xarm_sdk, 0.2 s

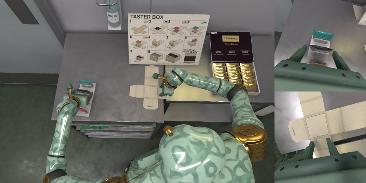R 449 -126 881, 11 23 -97, 91 -41 1, 42. L 576 286 916, 59 -31 -74, -47 -88 -1, 86. Base. Camera 117 144 1934, 33 -12 -93, -35 -94 0
right.set_servo_cartesian([448.6, -126.2, 881.2, 179.6, -14.5, 65.9])
right.set_gripper_position(323)
left.set_servo_cartesian([576.0, 286.5, 916.0, -179.1, -42.0, -28.8])
left.set_gripper_position(665)
base.move(0.0, 0.0, 0.0)

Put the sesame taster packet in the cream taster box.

right.set_servo_cartesian([450.1, -121.8, 865.7, 179.9, -14.9, 65.8])
right.set_gripper_position(291)
left.set_servo_cartesian([576.3, 285.5, 917.1, -179.1, -42.0, -28.9])
left.set_gripper_position(524)
base.move(0.1, -0.3, 0.0)
